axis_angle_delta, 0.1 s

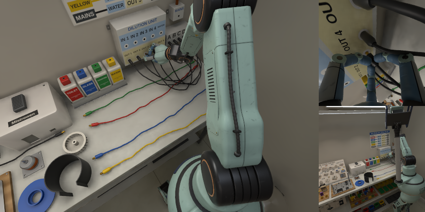R 633 -132 131, 80 34 -50, -60 49 -63, 10, tips 0 -9 129, 14 6 133, -14 6 133. Base. Head -32 58. Camera 28 174 695, 45 -28 -85, -53 -85 0

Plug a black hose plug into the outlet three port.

position: 0.2 0.0 0.0; rotation: -0.46 -0.86 0.21 0.3; gripper: 0.1; thumb: 0.0 0.3 0.0; index: -1.4 -0.6 -0.9; middle: 1.3 -0.6 -0.9
base: 0.0 0.0 0.0
